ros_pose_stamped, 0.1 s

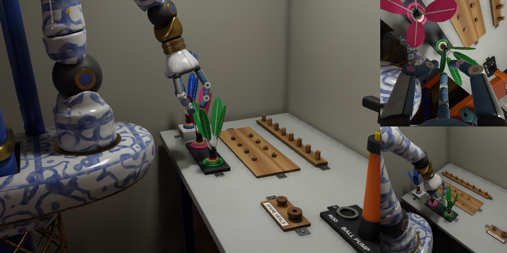R 343 -11 175, 20 -23 -95, 23 -93 28, 24, tips 0 -20 147, 17 10 147, -17 10 147. Base. Camera -19 -911 475, 34 88 -35, 92 -38 -6
pose: {position: {x: 0.3426, y: -0.0105, z: 0.1750}, orientation: {x: 0.980, y: 0.128, z: 0.084, w: 0.129}}
gripper: {position: 0.0238}
thumb: {thumb_x: 0.0000, thumb_y: -0.0199, thumb_z: 0.1471}
index: {index_x: 0.0174, index_y: 0.0101, index_z: 0.1468}
middle: {middle_x: -0.0170, middle_y: 0.0101, middle_z: 0.1470}
base: {forward: 0.0000, left: 0.0000, turn_left: 0.000}

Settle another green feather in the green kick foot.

pose: {position: {x: 0.3442, y: -0.0123, z: 0.1685}, orientation: {x: 0.980, y: 0.128, z: 0.086, w: 0.129}}
gripper: {position: 0.0236}
thumb: {thumb_x: 0.0000, thumb_y: -0.0195, thumb_z: 0.1470}
index: {index_x: 0.0175, index_y: 0.0101, index_z: 0.1468}
middle: {middle_x: -0.0166, middle_y: 0.0100, middle_z: 0.1469}
base: {forward: -0.0001, left: 0.0000, turn_left: 0.000}
